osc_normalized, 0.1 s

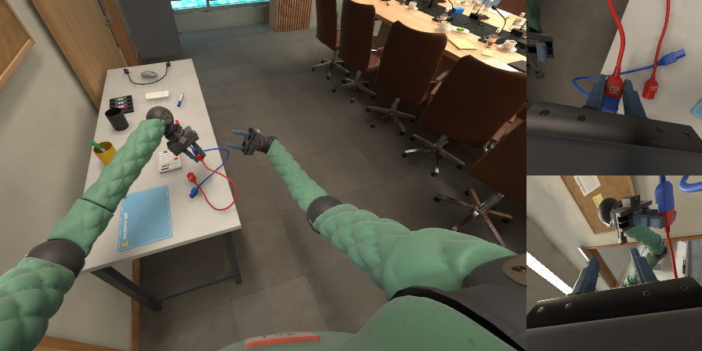R 888 -97 182, -16 84 52, -21 48 -85, 50. L 867 45 138, -11 -45 -88, -23 88 -42, 27. Base. Camera 142 -20 827, 62 -17 -76, -27 -96 0

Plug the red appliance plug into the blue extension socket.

[0.000, 0.000, 0.000, 0.000, 0.000, 0.000, 0.08, 0.046, 0.023, -0.110, 0.140, 0.041, -0.033, 1.00, 0.000, 0.000, 0.000]
